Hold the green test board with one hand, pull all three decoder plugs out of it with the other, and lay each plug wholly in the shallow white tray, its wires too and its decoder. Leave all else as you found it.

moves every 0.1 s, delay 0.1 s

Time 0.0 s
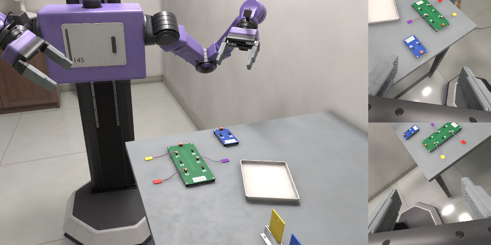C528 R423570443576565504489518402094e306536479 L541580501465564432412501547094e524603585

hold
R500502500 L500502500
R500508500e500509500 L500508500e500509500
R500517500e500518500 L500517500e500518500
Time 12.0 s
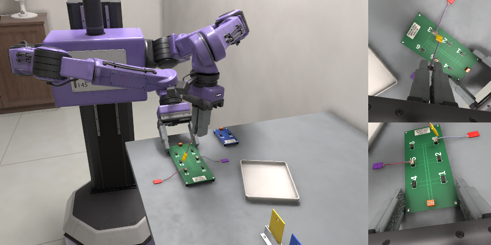C528 R500624443524563426405500469079e408569463 L516601423495599490427503568009e539552509

R500500500500500500515 L544503480495479503500
L544502480495478503500
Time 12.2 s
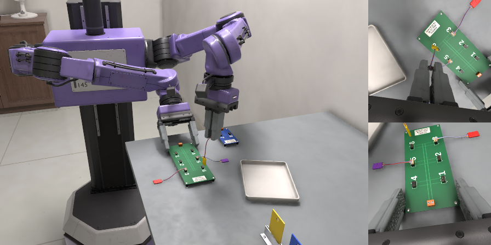C528 R500624443524563426405500469091e408569463 L524602419495599487418503558009e540553509

L544502480495478503500
L544502480496479502500
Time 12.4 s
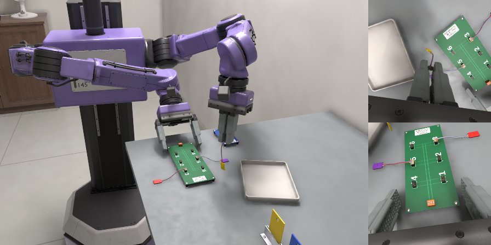C528 R500624443524563426405500469094e408569463 L532602415494598483411503546009e540555508

R500500498 L544503480496479502500
R502500491 L543502480496479502500
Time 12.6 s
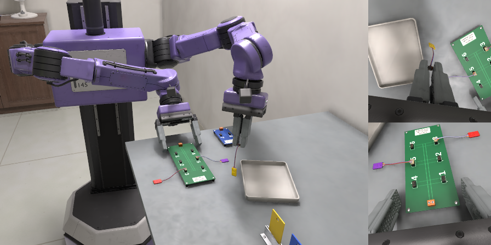C528 R500624443524563426405500469094e408569463 L540602412495598481406502534009e540556506

R505500484 L543502480496479502500
R507500479 L538502483496482502500
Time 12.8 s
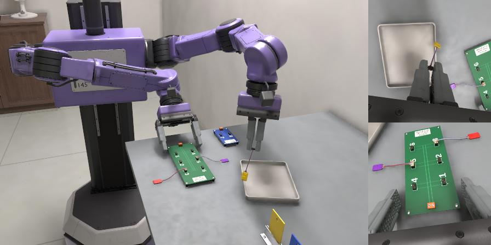C528 R501624440524563426405500469094e408569463 L548603408496597478402501521009e539558503

R507500479 L530501486496485501500
R504500486 L517500491
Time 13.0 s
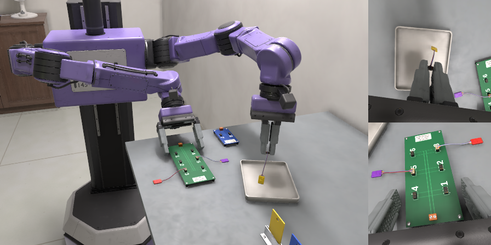C528 R503624436524563426405499469094e409571463 L554603406497597475401500511009e537559501

L507500496499496500500
hold
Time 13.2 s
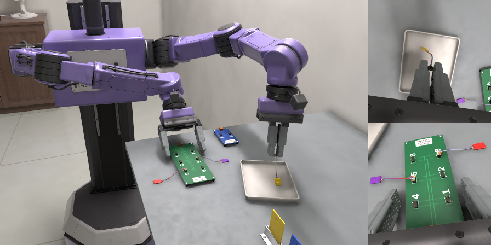C528 R503624435524563426405499469094e409571463 L556603405498597474400500508009e537559500

hold
hold
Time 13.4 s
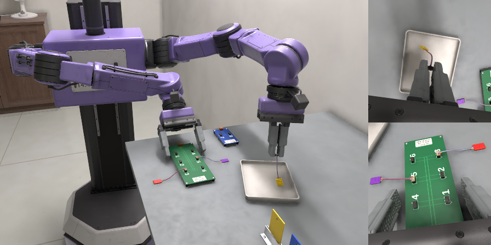C528 R503624435524563426405500469094e409571463 L556603405498597474400500507009e537560500

hold
hold
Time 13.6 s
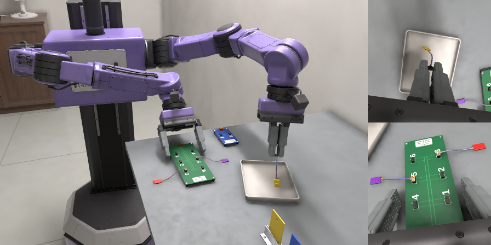C528 R503624435524563426405500469094e409571463 L556603405498597475400500507009e537560500

L499499501
L498499501
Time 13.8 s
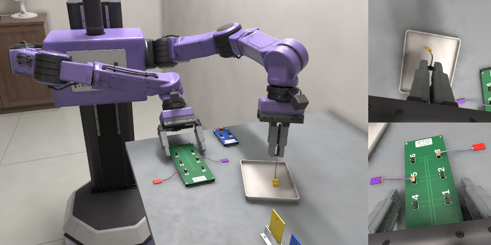C528 R503624435524563426405500469094e409571463 L556603405498597475400500507009e537560500

hold
hold
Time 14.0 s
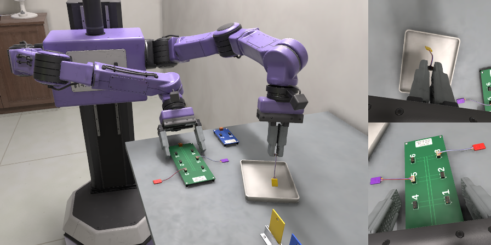C528 R503624435524563426405500469094e409571463 L555603405498597475400500507009e537559500

L500499500
hold
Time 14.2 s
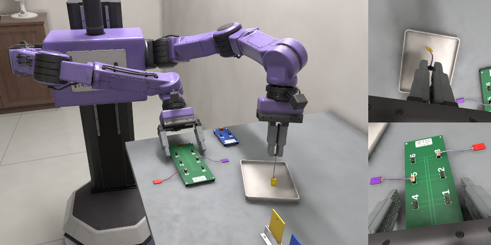C528 R503624435524563426405500469094e409571463 L555603405498597475400500507009e537559500

hold
hold
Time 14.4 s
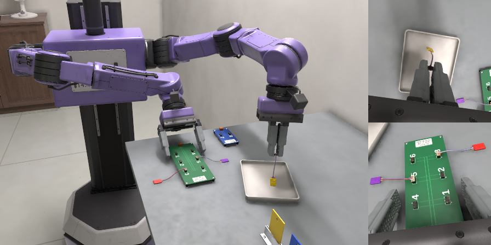C528 R503624435524563426405500469094e409571463 L555603405498597475400500507009e537559500

hold
R500500500500500500460 L500509499
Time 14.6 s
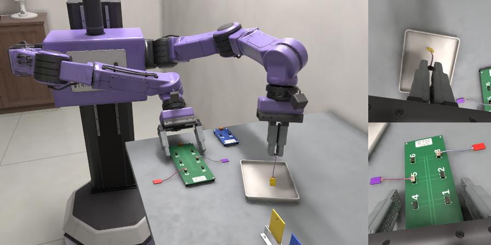C528 R503624435524563426405500469094e409571463 L555603405498597475400500507009e537559500

R500500500500500500460 L500518500
R500500500500500500460 L500525508
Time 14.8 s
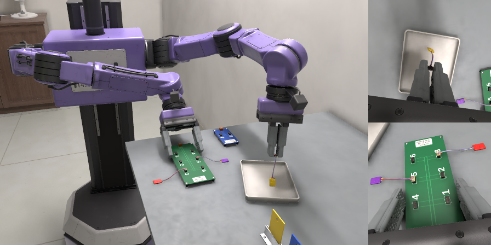C528 R503624435524563426405500469079e409571463 L555605405498597475400500507009e537560500

R500500500500500500490 L500525519
R500500500500500500490 L500524527
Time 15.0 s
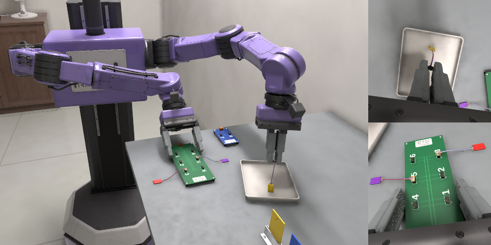C528 R503624435524563426405500469079e409571463 L555610407498597475400500507009e541562504

R500501500500500500490 L499525530
R500506500501500501500 L499526527
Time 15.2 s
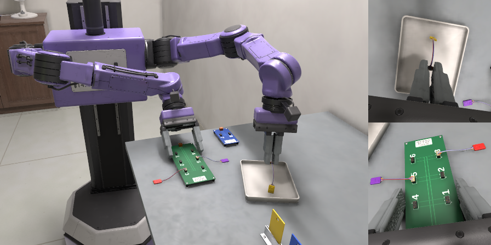C528 R503624435524563426405500469079e409571463 L555615413498597474400500507009e545563510

R500510500503500501500 L499526523
R500511500 L500524516
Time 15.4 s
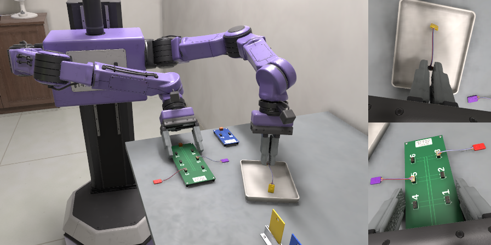C528 R503624435524563426405500469079e409572463 L555619417498597474400500507009e548565515

L501521509
L501514503
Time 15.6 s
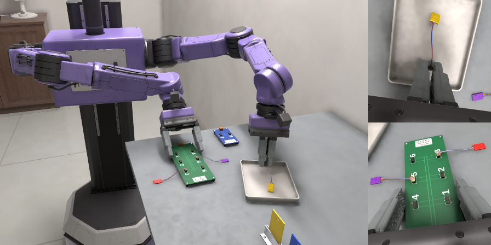C528 R503624435524563426405500469079e409572463 L555623420498597474400500507009e549566517

hold
hold
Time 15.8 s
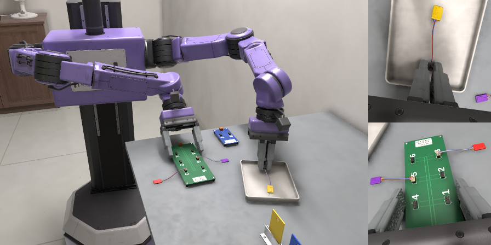C528 R503624435524563426405500469079e409572463 L555624420498597474400500507009e549567517

hold
hold
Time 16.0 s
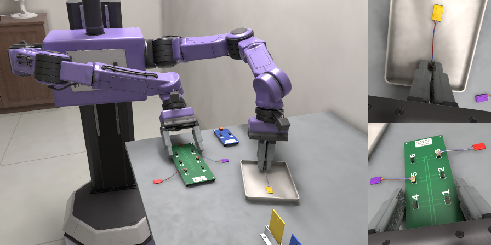C528 R503624435524563426405500469079e409572463 L555624420498597474400500507009e549567517

hold
L502502498
L502502497
hold
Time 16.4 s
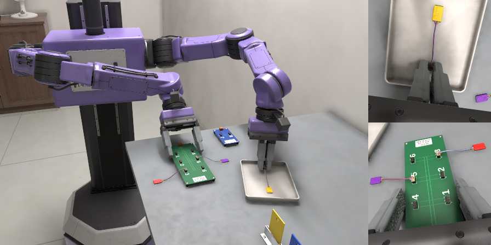C528 R503624435524563426405500469079e409572463 L555624420498597474400500507009e549567517

hold
hold
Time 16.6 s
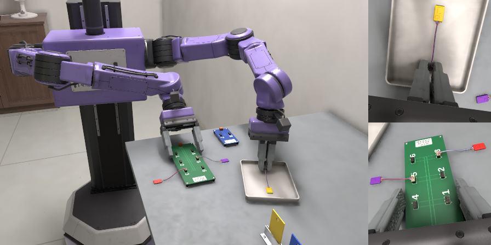C528 R503624435524563426405500469079e409572463 L555624420498597474400500507009e549567517

L501502499500500500510
L501502499500500500508
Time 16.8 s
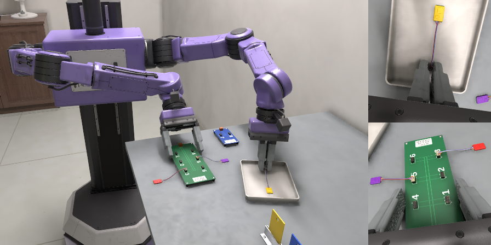C528 R503624435524563426405500469079e409572463 L555624420498597474400500507011e549567517

hold
hold
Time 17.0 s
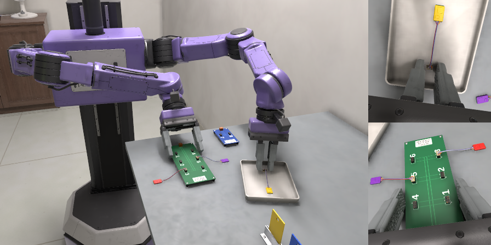C528 R503624435524563426405500469079e409572463 L555625420498597474400500507017e549567517

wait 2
L501489499501503500500
L498478499502507499500
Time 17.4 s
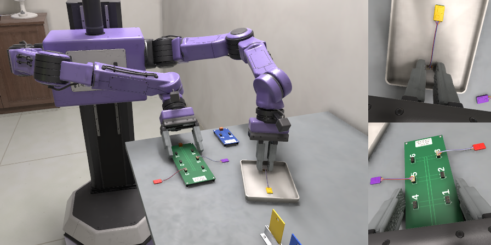C528 R503624435524563426405500469079e409572463 L555624420498597474400500507017e549567517

L490474500503513498500
L481482502504518498500
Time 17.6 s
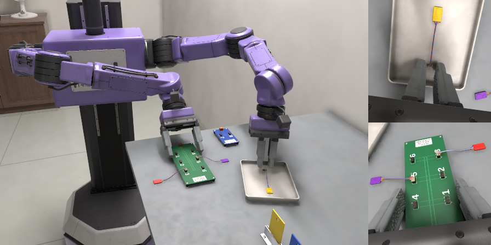C528 R503624435524563426405500469079e409572463 L555619420498597475401501513017e548564516

L473491503504521498500e498497497
L470498504504522497500e498497497
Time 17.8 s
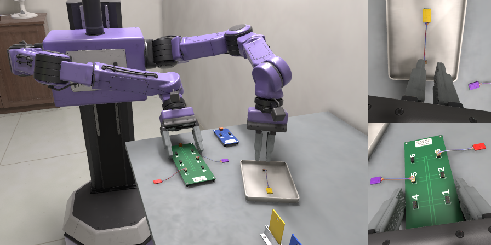C528 R503624435524563426405500469079e409572463 L551616421497597478403502524017e548563516

L468501504504523497500
L468502504505523497500
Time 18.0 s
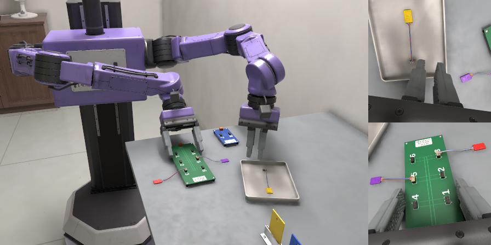C528 R503624435524563426405500469079e409572463 L545616422496598481407504538017e547563515

L468501504505522498500
L469502504505522497500
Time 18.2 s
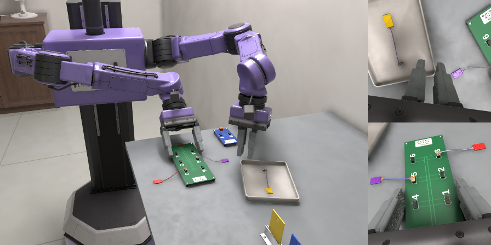C528 R503624435524563426405500469079e409572463 L539616422495599484414504551017e546561514

L469502505505522497500
L469502505505523497500
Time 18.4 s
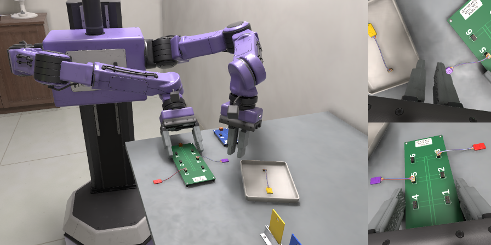C528 R503624435524563426405500469079e409572463 L533616423495599487422504562017e545560513

L468502504505523498500
L468501504505522498500
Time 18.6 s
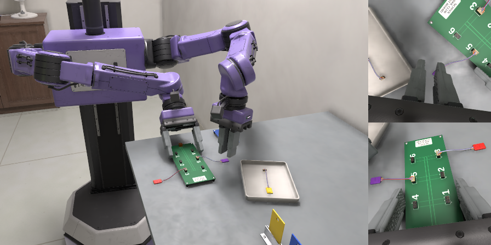C528 R503624435524563426405500469079e409572463 L527616425496600491432504573017e544559511

L469501503504522498500
L470502504504522497500
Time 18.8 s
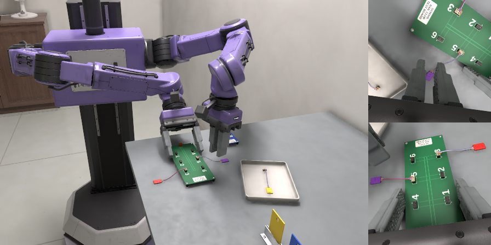C528 R503624435524563426405500469079e409572463 L521616425496600494443503582017e542557509

L471507506504521497500
L473512508504519498500
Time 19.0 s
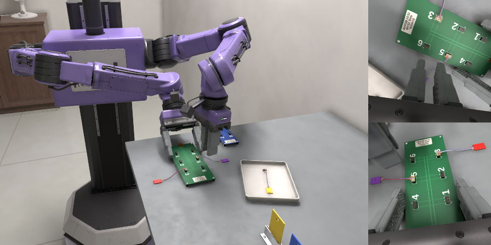C528 R503624435524563426405500469079e409572463 L516616426498600497455502589017e541556507

L481517508503512499500
L490518506502506500500
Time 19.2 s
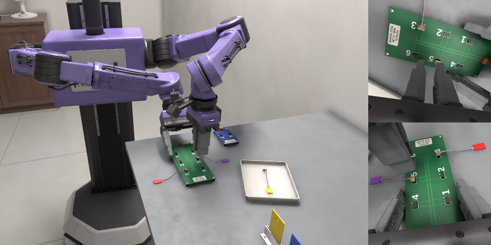C528 R503624435524563426405500469079e409572463 L511618428499600500465500594017e540556506

L497517503
L500514501
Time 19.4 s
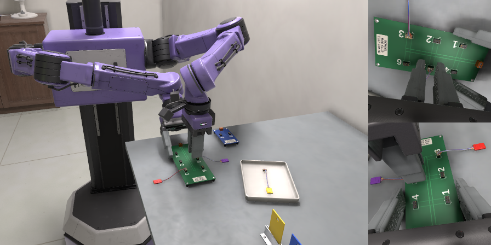C528 R503624435524563426405500469079e409572463 L509621429500600500468499595017e540557506

L501509499
hold
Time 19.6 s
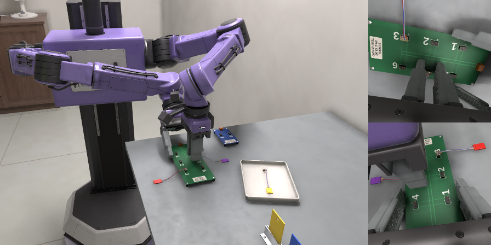C528 R503624435524563426405500469079e409572463 L509623430499600501468499595017e541558506

hold
hold
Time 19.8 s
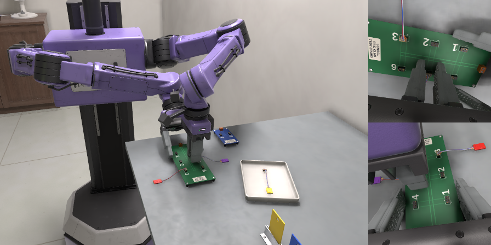C528 R503624435524563426405500469079e409572463 L509624430499600501468499595017e541558506

L501501499500500500483
hold
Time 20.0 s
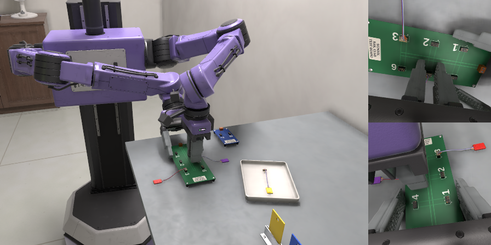C528 R503624435524563426405500469079e409572463 L509624430499600501468499595009e541558506

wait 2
L501500499
L501498499
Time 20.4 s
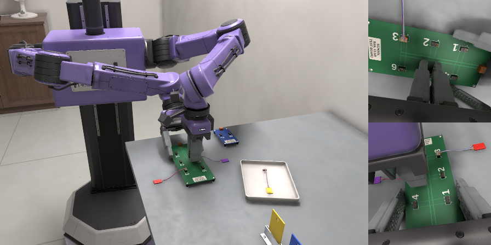C528 R503624435524563426405500469079e409572463 L509624430500600500468500595009e541558506

L501494499
L501489499
L501488499
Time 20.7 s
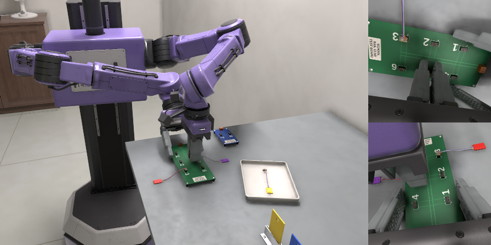C528 R503624435524563426405500469079e409572463 L509623430499600501468499595009e541557506

hold
hold
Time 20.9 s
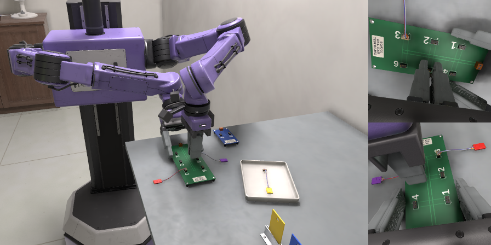C528 R503624435524563426405500469079e409572463 L509620430500600500468500595009e540556507

hold
hold
